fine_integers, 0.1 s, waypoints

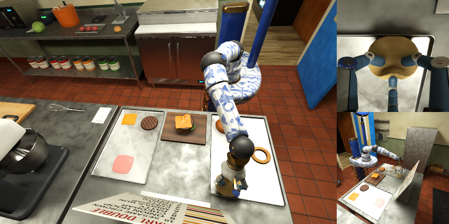R 677 0 24, 12 1 -99, -49 -87 -7, 34, tips 0 -24 133, 22 13 133, -22 13 133. Base. Camera 924 -136 755, -62 -20 -75, -19 98 -10
67714,27,2402,-29928,7885,-1839,3391,0,-2421,13305,2172,1292,13288,-2192,1280,13282,0,0,0

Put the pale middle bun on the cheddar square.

67327,-30,2400,-29910,7889,-1908,2546,0,-2212,13307,1806,1055,13291,-1822,1050,13283,-10,72,1
